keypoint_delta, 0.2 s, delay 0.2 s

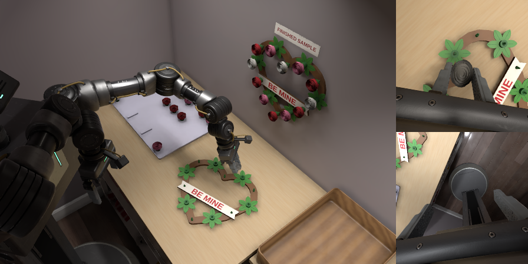R -272 772 548, 0 100 0, -22 0 -98, 110. L 132 1085 838, 32 94 -11, -33 0 -94, 35. Base. Camera 1190, -1 72 69, 100 2 0

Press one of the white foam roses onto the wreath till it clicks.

R500500500 L535506405502499504500499495
